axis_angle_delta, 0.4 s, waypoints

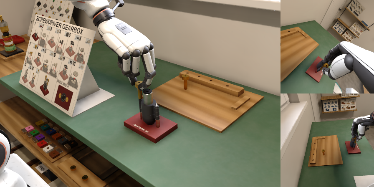R 528 -18 152, 2 -1 -100, 13 -99 1, 15, tips 22 48 176, 34 83 178, 9 85 179, -14 61 79, -31 59 72. Base. Camera -20 -633 566, 58 65 -49, 71 -70 -8

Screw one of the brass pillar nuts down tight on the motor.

position: 0.0 -0.1 -0.1; rotation: 0.01 0.02 -1.00 47.2; gripper: 0.0; thumb: 0.0 1.2 -0.4; index: -0.1 -0.5 -0.2; middle: 0.0 -0.7 -0.3; ring: 0.0 0.0 0.0; little: 0.1 0.0 0.0
base: 0.0 0.0 0.0
